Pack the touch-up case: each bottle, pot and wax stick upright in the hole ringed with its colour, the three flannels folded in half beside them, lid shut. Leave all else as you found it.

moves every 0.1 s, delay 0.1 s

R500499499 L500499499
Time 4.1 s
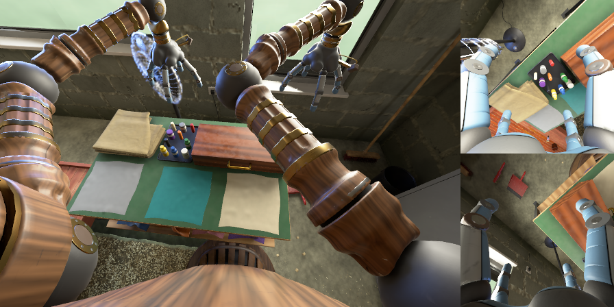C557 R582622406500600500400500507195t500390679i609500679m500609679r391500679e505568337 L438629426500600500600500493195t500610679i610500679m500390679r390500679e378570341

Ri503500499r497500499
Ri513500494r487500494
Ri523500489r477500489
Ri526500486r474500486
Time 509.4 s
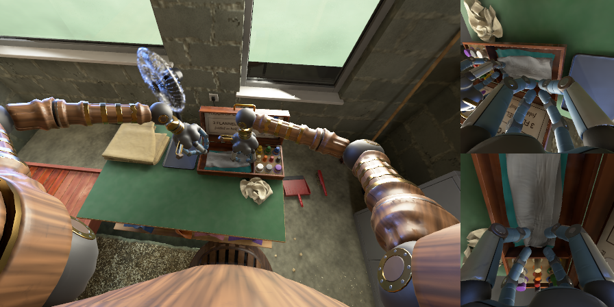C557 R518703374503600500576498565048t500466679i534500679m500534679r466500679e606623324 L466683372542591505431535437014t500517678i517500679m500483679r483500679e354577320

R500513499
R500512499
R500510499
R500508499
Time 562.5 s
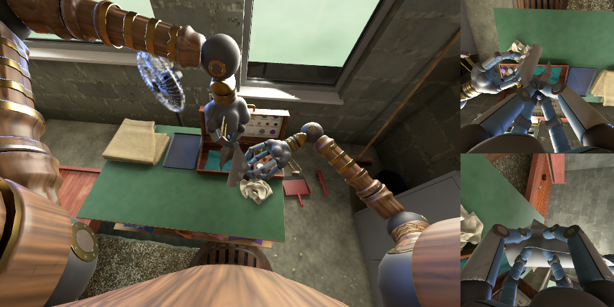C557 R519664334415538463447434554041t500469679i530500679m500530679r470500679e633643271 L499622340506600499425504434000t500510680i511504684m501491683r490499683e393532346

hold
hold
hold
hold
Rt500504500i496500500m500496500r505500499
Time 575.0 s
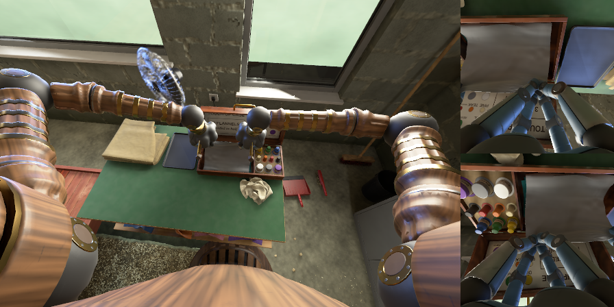C557 R521680379496594533434472570000t500491681i512498681m498510681r486503682e622597328 L473682382508595531425526440000t500510681i512504684m501492683r490499683e374573339

R500507507503500500500 L499508508
R499507507 L500507507502500500500
R499507507502500500500 L500507506503500500500
R499507506502500500500 L500507507
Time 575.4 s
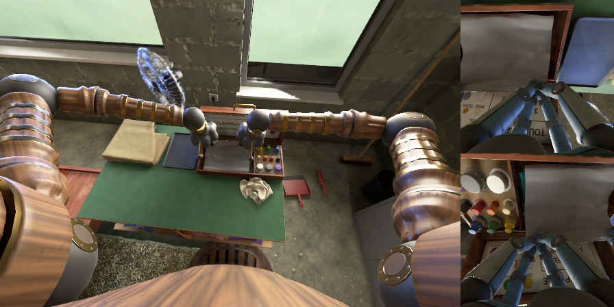C557 R521683383496593536434470569000t500491681i512498681m498510681r486503682e622598328 L473685386509594534425529441000t500510681i512504684m501492683r490499683e374577339

R500506505502500499500 L499506506502500500500
L499503502
hold
hold
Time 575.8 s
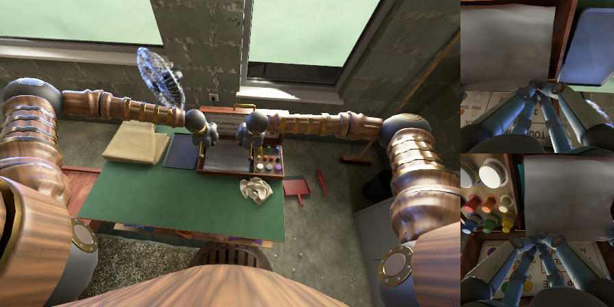C557 R521686385496593538434469569000t500491681i512498681m498510681r486503682e621599328 L473688388509593536425530442000t500510681i512504684m501492683r490499683e375579339

L499500499
hold
hold
R499496497 L499496497e501494502
R499493495499500500500 L499493494499500500500
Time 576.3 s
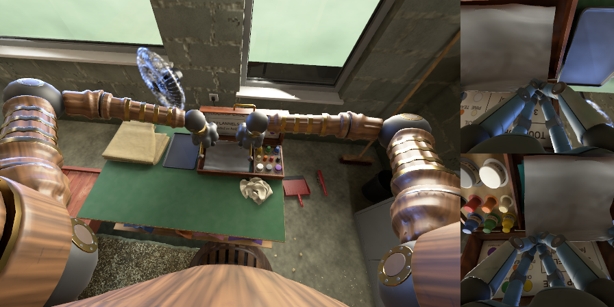C557 R521686385496593538434469569000t500491681i512498681m498510681r486503682e621599328 L473688388509593537425530442000t500510681i512504684m501492683r490499683e375580339

R499491493498500500500 L500490493498500500500
R498490492497500500500 L499489493497500500500
R498488491497500501500e502490502 L499488491497500500500
R498487490497500500500e502490502 L499487490497500500500
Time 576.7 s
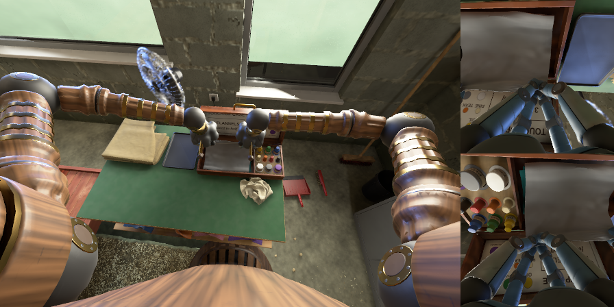C557 R521682382496594535434471570000t500491681i512498681m498510681r486503682e621597328 L473684386509594534425528441000t500510681i512504684m501492683r490499683e375575339

R499486489497500500500 L499486489497500500500
R498486488497500500500 L499486489497500500500
R498484487496500500500 L499485488496500500500
R498484487496500500500 L499484487496500500500
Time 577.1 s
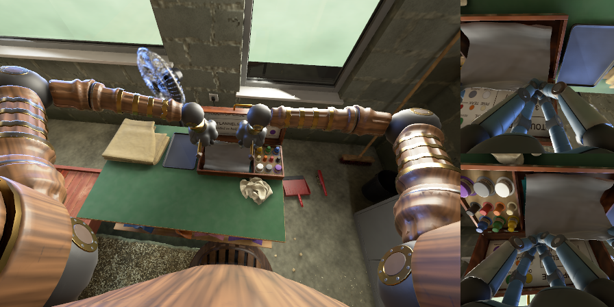C557 R521677378495595531434474571000t500491681i512498681m498510681r486503682e623594328 L473679381509595530425526439000t500510681i512504684m501492683r490499683e374571339

R498484487496500500500 L498484487496500501500
R498483486495500500500 L498484486495500501500
R499484486495500500500e502490502 L499483486495500500500e500485500
R498484485495500500500e502491502 L499484485495500500500
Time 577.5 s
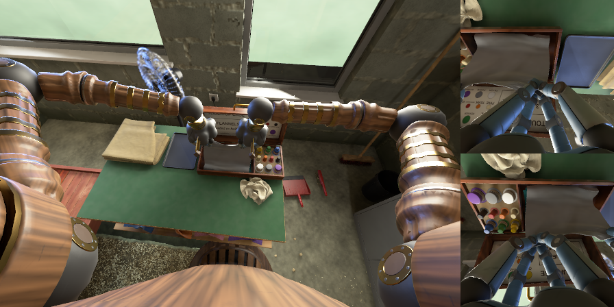C557 R520670372495597525434478572000t500491681i512498681m498510681r486503682e624591329 L473672375508597523425521438000t500510681i512504684m501492683r490499683e372566338

R498484485495500500500e501492502 L498484485495500500500
R498484486495500500500 L498484486495500500500
R498483486495500500500 L498484486495500500500
R498484486495500500500 L498484486495500501500
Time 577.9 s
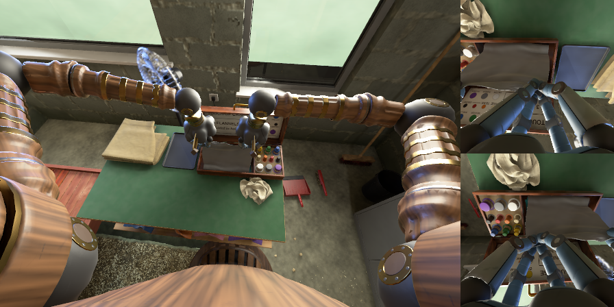C557 R520662366494598518435483574000t500491681i512498681m498510681r486503682e624587329 L473664369508598516425516436000t500510680i511504684m501492683r490498683e371559337

R498483488495500500500 L498483488495500501500
R499482489495500500500 L499482489495500500500
R499485489496500500500 L499485489496500500500e501489499
R498489489496500500500 L499489489496500500500
